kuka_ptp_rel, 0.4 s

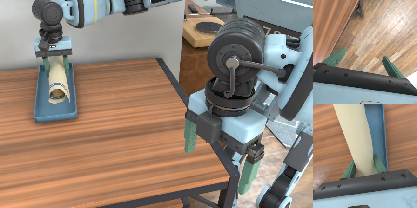R joints 78 57 -43 69 67 -94 118, 542 -528 94, 0 0 -100, 91 -41 0, 46. L joints 111 32 -78 92 84 -98 59, 545 155 210, 0 0 -100, 0 100 0, 110. Torso joints 398. Base. Camera 864 371 572, -54 -64 -55, -78 63 3

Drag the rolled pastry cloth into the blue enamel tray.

R: PTP_REL {A1 1.69, A2 -1.39, A3 0.28, A4 -11.76, A5 -1.46, A6 2.93, A7 -9.80}
R: GRIP(36.4)
L: PTP_REL {A1 -0.01, A2 0.06, A3 0.01, A4 0.08, A5 0.01, A6 0.01, A7 0.01}
